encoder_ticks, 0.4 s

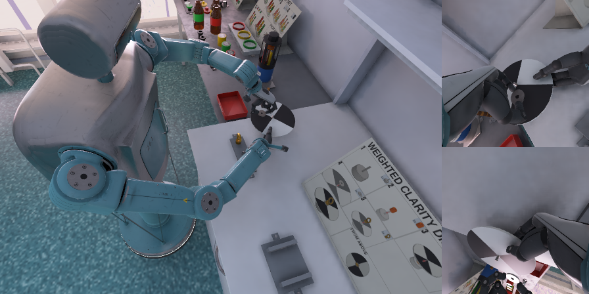R joints 62 -3 -74 56 77 -34 149, 556 200 51, 30 95 1, 0 1 -100, 0, tips 16 36 123, 21 49 124, 6 50 123. L joints 50 50 -47 113 38 -83 58, 518 262 87, -3 -7 -100, -98 -18 4, 17, tips 16 -24 107, 17 -67 108, 6 -45 63. Torso joints 326. Base. Camera 346 -426 825, 1 56 -83, 100 7 5
2752,2014,1204,2683,2921,1661,3746,0,16,36,123,21,49,124,6,50,123,2617,2620,1519,3333,2485,1106,2711,17,16,-24,107,17,-67,108,6,-45,63,326,0,0,2048

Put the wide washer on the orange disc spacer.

2752,2015,1203,2685,2918,1661,3749,0,21,66,109,18,24,109,5,37,116,2619,2616,1537,3235,2459,1208,2668,2,16,-29,105,18,-59,105,6,-45,62,326,0,0,2048
